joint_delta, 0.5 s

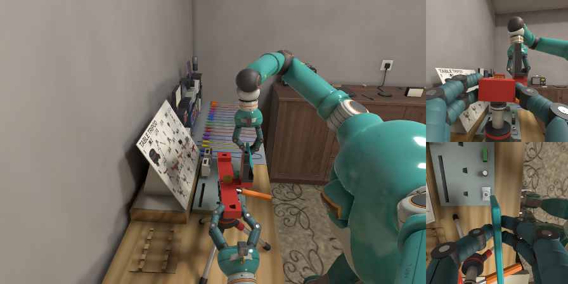R joints 130 78 -86 120 -62 90 65, 393 -189 277, -7 0 -100, -100 -5 7, 4, tips 0 -11 145, 12 10 146, -12 10 146. L joints 96 84 -110 114 52 66 109, 441 127 276, 15 -93 34, -98 -18 -4, 35, tips 0 27 145, 12 -26 146, -12 -25 146. Torso joints 417. Base. Camera 453 655 747, 6 -88 -47, -100 -8 1

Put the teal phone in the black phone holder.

R617380552432615558591496t500524486i500481490m500481490 L499500500500501499498485t500465485i500529488m500528489 B500500500
